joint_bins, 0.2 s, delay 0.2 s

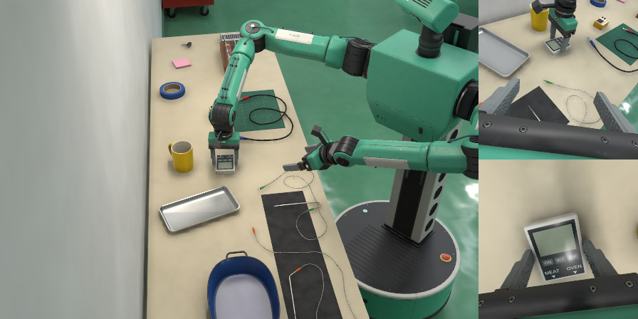R joints 103 66 -122 97 92 -68 -13, 566 -458 827, 1 0 -100, 68 -74 1, 72. L joints 106 21 -112 106 -62 14 -20, 533 -140 998, 6 -83 -55, -100 -8 1, 110. Torso joints 579. Camera 1602 709 2098, -53 -56 -63, -71 70 -3

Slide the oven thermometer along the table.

126 126 130 127 129 129 174 146 128 128 128 128 128 128 128 255 129
